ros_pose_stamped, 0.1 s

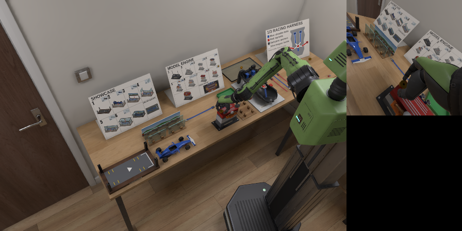R 290 -454 148, 5 5 -100, 74 -67 1, 17, tips 16 25 124, 15 69 126, 7 44 67, -10 42 59. Base. Camera 747 606 1447, -9 -63 -77, -99 14 0
pose: {position: {x: 0.2897, y: -0.4543, z: 0.1478}, orientation: {x: -0.913, y: -0.406, z: -0.034, w: 0.011}}
gripper: {position: 0.0166}
thumb: {thumb_x: 0.0157, thumb_y: 0.0250, thumb_z: 0.1238}
index: {index_x: 0.0151, index_y: 0.0690, index_z: 0.1258}
middle: {middle_x: 0.0067, middle_y: 0.0441, middle_z: 0.0668}
ring: {ring_x: -0.0097, ring_y: 0.0415, ring_z: 0.0593}
base: {forward: 0.0000, left: 0.0000, turn_left: 0.000}

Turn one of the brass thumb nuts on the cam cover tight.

pose: {position: {x: 0.2889, y: -0.4541, z: 0.1486}, orientation: {x: -0.841, y: -0.541, z: 0.018, w: -0.014}}
gripper: {position: 0.0105}
thumb: {thumb_x: 0.0147, thumb_y: 0.0281, thumb_z: 0.1249}
index: {index_x: 0.0151, index_y: 0.0635, index_z: 0.1258}
middle: {middle_x: 0.0057, middle_y: 0.0434, middle_z: 0.0742}
ring: {ring_x: -0.0098, ring_y: 0.0398, ring_z: 0.0666}
